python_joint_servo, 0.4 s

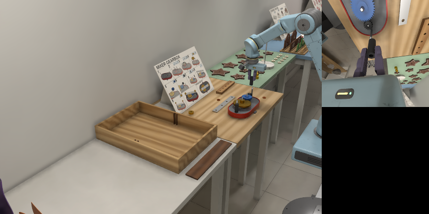R joints -9 23 -21 105 -7 63 56, 525 -55 1008, 0 0 -100, 100 1 0, 17. Torso joints 489. Base. Camera -121 1568 1702, 56 -70 -46, -79 -61 -4
arm.servo_j([-0.161, 0.400, -0.364, 1.830, -0.128, 1.104, 0.984])
arm.gripper.move(0.017)
torso.move(0.489)
base.move(0.000, 0.000, 0.000)

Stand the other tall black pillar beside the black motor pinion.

arm.servo_j([-0.155, 0.397, -0.366, 1.862, -0.118, 1.073, 0.981])
arm.gripper.move(0.009)
